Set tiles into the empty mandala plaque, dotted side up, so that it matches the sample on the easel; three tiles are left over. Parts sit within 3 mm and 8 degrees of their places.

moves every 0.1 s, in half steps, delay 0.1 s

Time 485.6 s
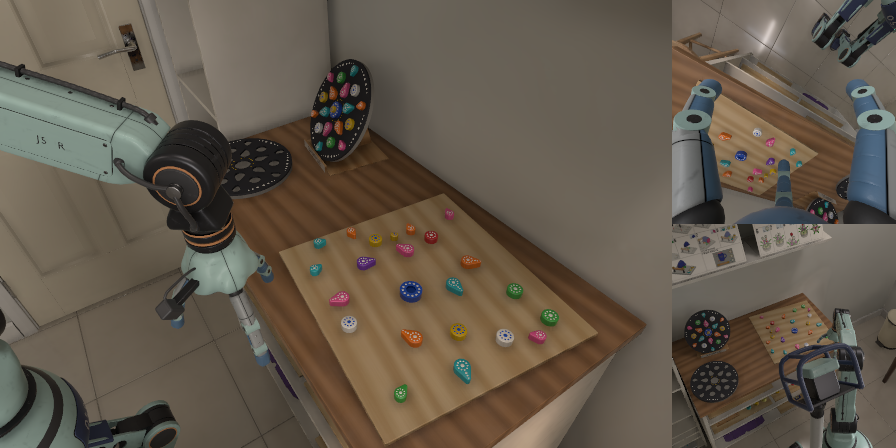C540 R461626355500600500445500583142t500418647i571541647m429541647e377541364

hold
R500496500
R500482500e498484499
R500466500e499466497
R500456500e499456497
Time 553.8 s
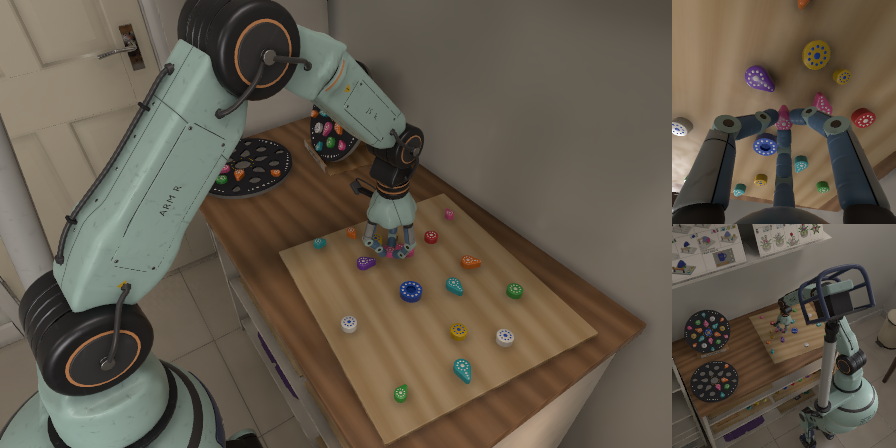C540 R517662426500600500597500524014t500485645i513508646m487508646e472539382

R393500584500528500500
R394500585501526503500
R393500587501526503500
R394500585502528501500
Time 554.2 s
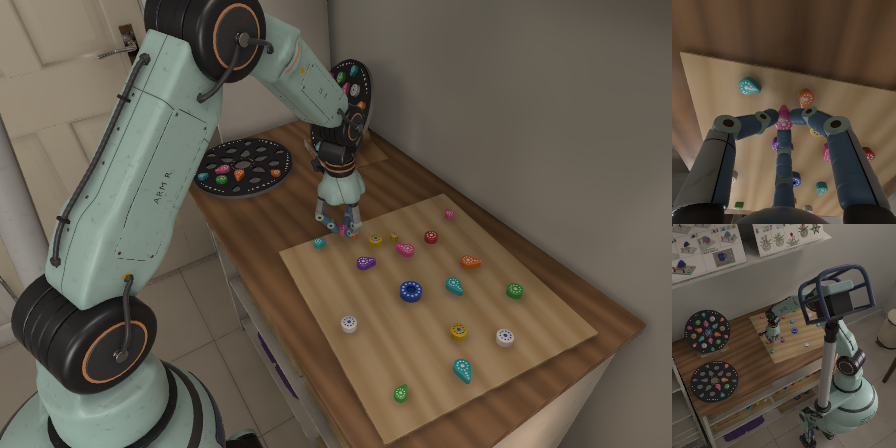C540 R494662445500600499600500504014t500485645i513508646m487508646e462539391

R395500583502528501500
R395500583502526501500
R392500586502526501500
R393500587502528501500
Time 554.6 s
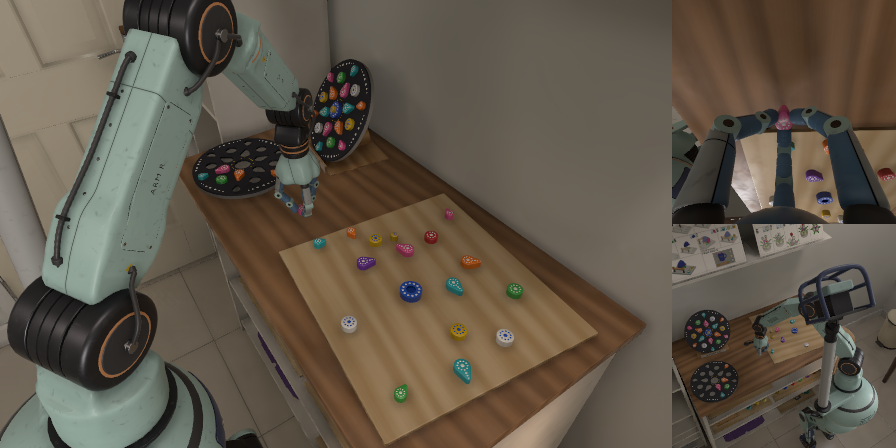C540 R471662463501600500599499484014t500485645i513508646m487508646e452542400

R393500584501528503500
R395500583501526503500
R394500585502526501500
R399502581502526501500
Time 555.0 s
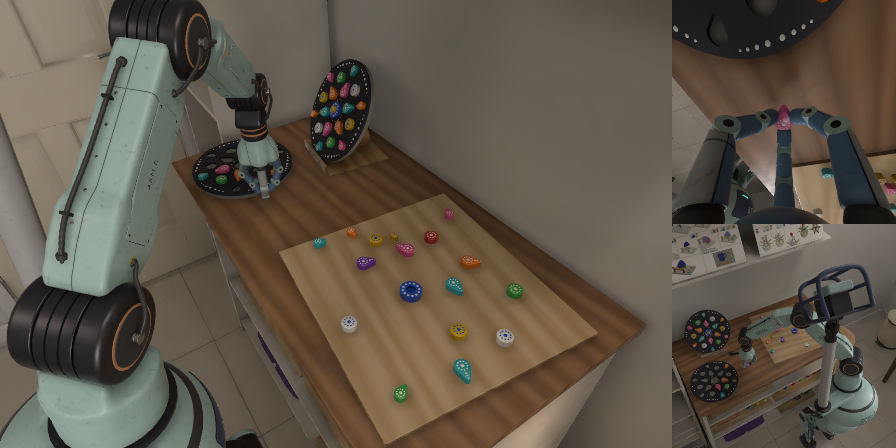C540 R447662481500600499593500464014t500485645i513508646m487508646e441549411

R407502574502524501500
R429510556502518501500
R452516540502512501500
R477518519500506500500
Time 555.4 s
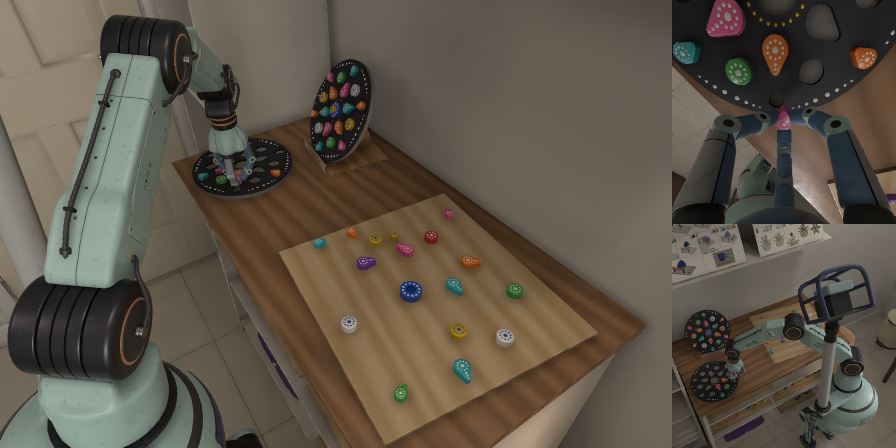C540 R432664493500600500588500452014t500485645i513508646m487508646e434556417

R493516505
R500510500502500501500
hold
hold
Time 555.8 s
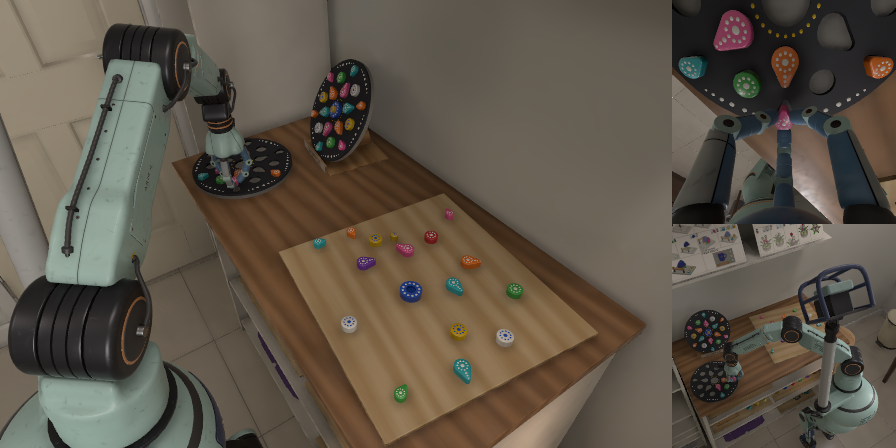C540 R430666495500600500587500450014t500485645i513508646m487508646e432560419

hold
hold
R501504498503500499500
R503510499504502500500
R503512499
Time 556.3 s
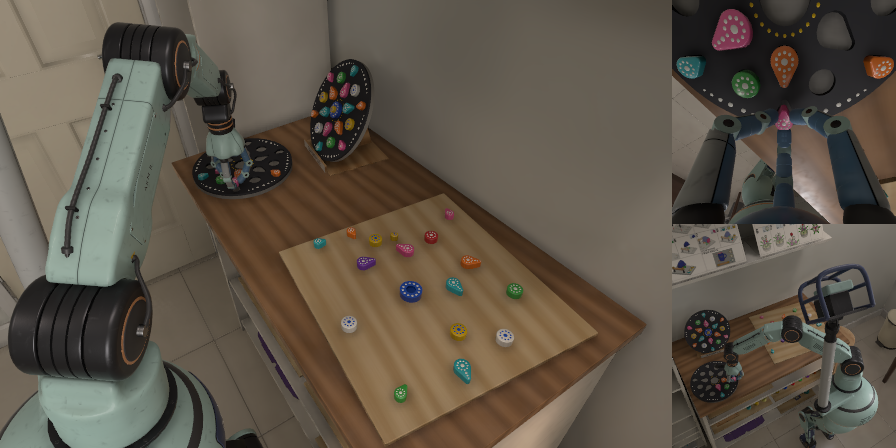C540 R431667495500600502586501450014t500485645i513508646m487508646e432559419

R501512498m527483480
R500510500
R500510500
R500508500
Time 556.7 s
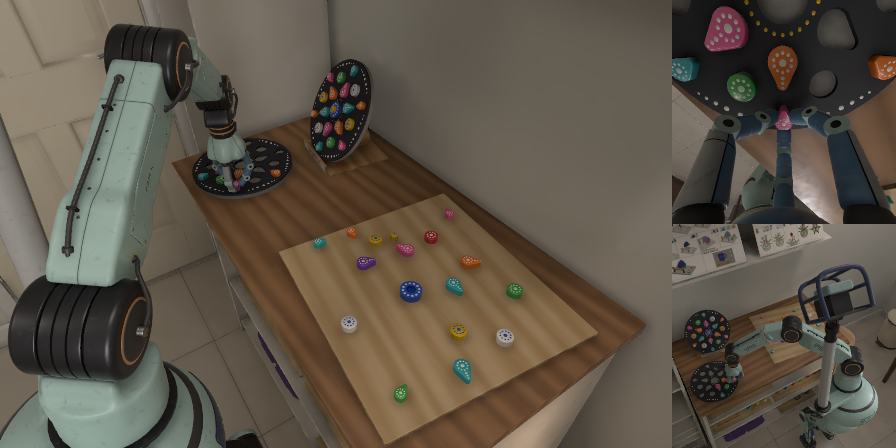C540 R431670495499600502586502450014t500485645i513508646m487507646e433560420

hold
R500502500
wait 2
Rt500511494i485491491m515491491
Rt500501500i499500500m501500500
Rt500498500i502501500m498501500
